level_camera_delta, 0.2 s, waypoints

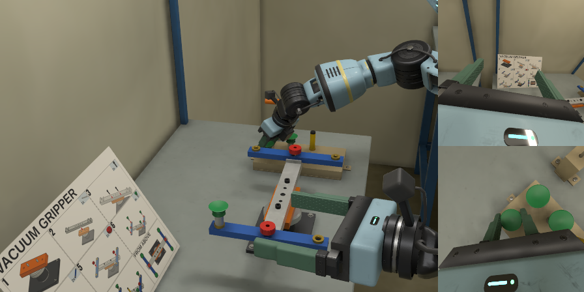R 105 755 1367, -35 86 38, 73 0 68, 40. L 60 388 506, -89 8 45, 46 9 88, 110. Base. Camera 825, -2 48 88, 100 5 0

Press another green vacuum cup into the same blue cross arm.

R500465497500498500490 L500500500
